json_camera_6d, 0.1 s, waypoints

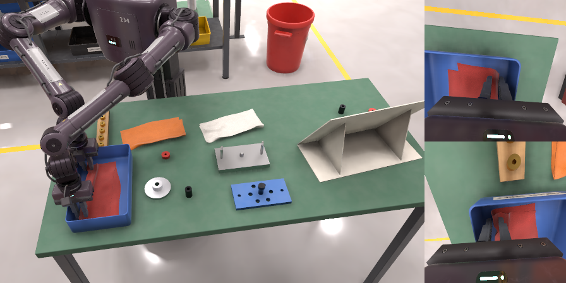R -452 91 1294, 1 70 72, 99 -11 9, 15. L -424 233 1155, 4 79 61, -99 11 -9, 14. Base. Camera 1872, -1 -70 -72
{"right": {"position": [-0.452, 0.091, 1.294], "rotation": [-0.144, -0.710, 0.690, 0.990, -0.113, 0.090], "gripper": 0.015}, "left": {"position": [-0.424, 0.233, 1.155], "rotation": [0.139, 0.603, -0.786, -0.990, 0.115, -0.087], "gripper": 0.014}, "base": [0.000, 0.000, 0.000]}

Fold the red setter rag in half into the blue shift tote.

{"right": {"position": [-0.452, 0.088, 1.291], "rotation": [-0.143, -0.710, 0.690, 0.990, -0.112, 0.090], "gripper": 0.015}, "left": {"position": [-0.424, 0.230, 1.153], "rotation": [0.139, 0.602, -0.786, -0.990, 0.114, -0.088], "gripper": 0.014}, "base": [0.000, 0.000, 0.000]}
